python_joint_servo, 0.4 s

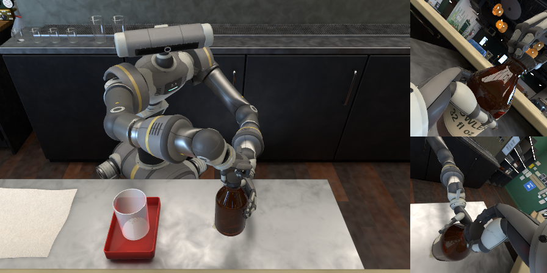R joints -48 145 85 50 131 -86 -63, 754 -217 207, 0 0 -100, 16 99 0, 37, tips 13 13 105, 20 62 106, 5 63 105, -8 33 55, -18 33 49. L joints 84 7 -64 74 -143 13 -76, 755 -210 101, 0 -100 -8, -100 0 0, 81, tips 13 12 102, 18 -91 103, 3 -89 106, -10 -89 102, -24 -83 88. Torso joints 161. Camera 1132 -704 838, -56 55 -62, 71 71 0
right.servo_j([-0.837, 2.524, 1.491, 0.873, 2.279, -1.503, -1.104])
right.gripper.move(0.037)
right.move_thumb(0.013, 0.013, 0.105)
right.move_index(0.020, 0.062, 0.106)
right.move_middle(0.005, 0.063, 0.105)
right.move_ring(-0.008, 0.033, 0.055)
right.move_little(-0.018, 0.033, 0.049)
left.servo_j([1.471, 0.119, -1.120, 1.286, -2.502, 0.235, -1.328])
left.gripper.move(0.081)
left.move_thumb(0.013, 0.012, 0.102)
left.move_index(0.018, -0.091, 0.103)
left.move_middle(0.003, -0.089, 0.106)
left.move_ring(-0.010, -0.089, 0.102)
left.move_little(-0.024, -0.083, 0.088)
torso.move(0.161)

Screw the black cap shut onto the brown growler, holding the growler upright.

right.servo_j([-0.782, 2.423, 1.422, 1.092, 2.201, -1.281, -0.763])
right.gripper.move(0.021)
right.move_thumb(0.015, 0.044, 0.096)
right.move_index(0.018, 0.046, 0.102)
right.move_middle(0.005, 0.047, 0.100)
right.move_ring(-0.008, 0.033, 0.052)
right.move_little(-0.017, 0.034, 0.047)
left.servo_j([1.473, 0.121, -1.122, 1.287, -2.496, 0.237, -1.326])
left.gripper.move(0.074)
left.move_thumb(0.009, -0.007, 0.105)
left.move_index(0.017, -0.078, 0.106)
left.move_middle(0.004, -0.075, 0.107)
left.move_ring(-0.010, -0.083, 0.104)
left.move_little(-0.023, -0.080, 0.090)
